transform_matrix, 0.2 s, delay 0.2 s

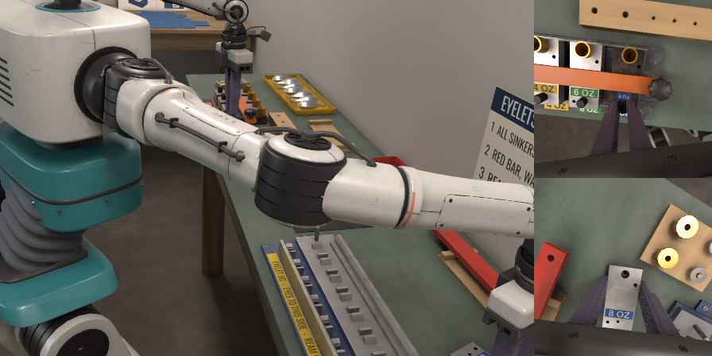R 280 -746 22, 0 0 -100, -98 18 0, 50. L 581 178 76, 0 0 -100, -26 -97 0, 13. Base. Camera -332 -888 566, 63 63 -44, 73 -68 6
right matrix: -0.178 -0.984 0.000 0.280 -0.984 0.178 -0.003 -0.746 0.003 -0.001 -1.000 0.022; gripper: 0.050
left matrix: 0.967 -0.256 -0.002 0.581 -0.256 -0.967 0.000 0.178 -0.002 0.001 -1.000 0.076; gripper: 0.013
base: 0.000 0.000 0.000

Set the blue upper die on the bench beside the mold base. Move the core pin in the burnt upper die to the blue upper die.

right matrix: -0.179 -0.984 0.002 0.286 -0.984 0.179 -0.001 -0.728 0.001 -0.002 -1.000 0.101; gripper: 0.040
left matrix: 0.967 -0.256 -0.003 0.579 -0.256 -0.967 0.000 0.179 -0.002 0.001 -1.000 0.149; gripper: 0.000
